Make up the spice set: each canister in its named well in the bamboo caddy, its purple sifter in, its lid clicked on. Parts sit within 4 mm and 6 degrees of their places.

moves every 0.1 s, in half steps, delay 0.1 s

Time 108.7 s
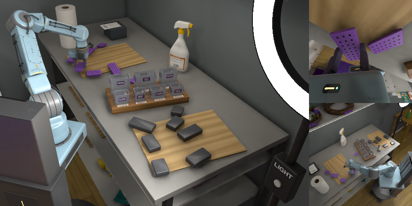C536 R407726637500600501599500488045e353643585

R545408489498472500500
R562416484498460500500
R577428478498452500500
R587444476496446503500
R595458475496444503500
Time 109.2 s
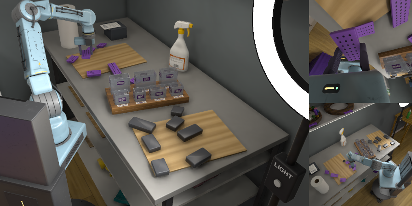C536 R420704633500600500598500518045e367629577

R601472474496446503500
R603482472498446502500
R605488471498444502500
R605494471496444503500
R605498471496444503500
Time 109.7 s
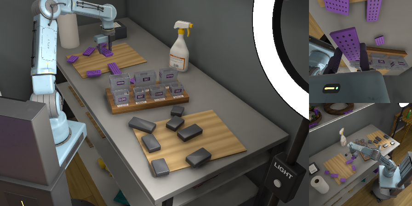C536 R448696626499600497576503565045e391623575

R605500471498444502500
R605500471499444504500
R607502471499444504500
R607502471499444504500
R606502469499444504500
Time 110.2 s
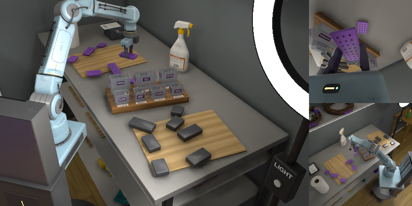C536 R477696618498600494532507595045e414626575

R605504471499444504500
R605506471499446504500
R603508472499456504500
R603512470498464502500
R587516476500476502500
